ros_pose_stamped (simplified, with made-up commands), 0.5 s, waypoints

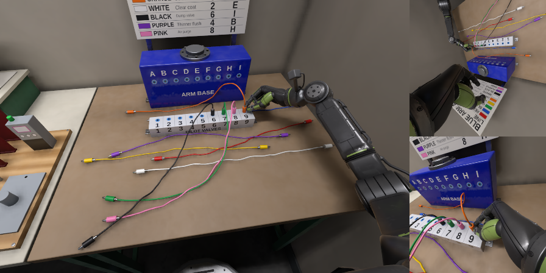R 604 -244 65, 1 76 -65, 100 -1 0, 0, tips 13 41 123, 16 55 126, 6 44 71, -10 40 63, -22 40 57. L 630 162 482, 80 1 -60, 39 75 54, 14, tips 15 -26 125, 15 -67 125, 6 -44 75, -10 -40 66, -21 -39 59. Base. Head -8 49. Camera 101 -13 505, 65 -9 -75, -14 -99 0
right_pose: {position: {x: 0.6038, y: -0.2444, z: 0.0648}, orientation: {x: -0.645, y: -0.639, z: -0.297, w: 0.295}}
right_gripper: {position: 0.0000}
right_thumb: {thumb_x: 0.0125, thumb_y: 0.0411, thumb_z: 0.1230}
right_index: {index_x: 0.0164, index_y: 0.0552, index_z: 0.1256}
right_middle: {middle_x: 0.0064, middle_y: 0.0435, middle_z: 0.0706}
right_ring: {ring_x: -0.0098, ring_y: 0.0405, ring_z: 0.0628}
right_little: {little_x: -0.0215, little_y: 0.0396, little_z: 0.0570}
left_pose: {position: {x: 0.6299, y: 0.1624, z: 0.4819}, orientation: {x: 0.313, y: 0.836, z: 0.164, w: 0.419}}
left_gripper: {position: 0.0142}
left_thumb: {thumb_x: 0.0154, thumb_y: -0.0263, thumb_z: 0.1246}
left_index: {index_x: 0.0153, index_y: -0.0672, index_z: 0.1251}
left_middle: {middle_x: 0.0061, middle_y: -0.0437, middle_z: 0.0746}
left_ring: {ring_x: -0.0098, ring_y: -0.0402, ring_z: 0.0665}
left_little: {little_x: -0.0210, little_y: -0.0388, little_z: 0.0594}
base: {forward: 0.0000, left: 0.0000, turn_left: 0.000}
head: {pan: -0.140, tilt: 0.847}

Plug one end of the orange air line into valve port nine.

right_pose: {position: {x: 0.6030, y: -0.2405, z: 0.0623}, orientation: {x: -0.645, y: -0.640, z: -0.295, w: 0.297}}
right_gripper: {position: 0.0164}
right_thumb: {thumb_x: 0.0157, thumb_y: 0.0255, thumb_z: 0.1241}
right_index: {index_x: 0.0145, index_y: 0.0676, index_z: 0.1250}
right_middle: {middle_x: 0.0064, middle_y: 0.0436, middle_z: 0.0736}
right_ring: {ring_x: -0.0098, ring_y: 0.0404, ring_z: 0.0658}
right_little: {little_x: -0.0215, little_y: 0.0396, little_z: 0.0591}
left_pose: {position: {x: 0.6300, y: 0.1630, z: 0.4820}, orientation: {x: 0.313, y: 0.836, z: 0.164, w: 0.419}}
left_gripper: {position: 0.0144}
left_thumb: {thumb_x: 0.0153, thumb_y: -0.0255, thumb_z: 0.1240}
left_index: {index_x: 0.0154, index_y: -0.0674, index_z: 0.1249}
left_middle: {middle_x: 0.0060, middle_y: -0.0437, middle_z: 0.0749}
left_ring: {ring_x: -0.0098, ring_y: -0.0402, ring_z: 0.0666}
left_little: {little_x: -0.0213, little_y: -0.0387, little_z: 0.0599}
base: {forward: 0.0000, left: 0.0001, turn_left: 0.001}
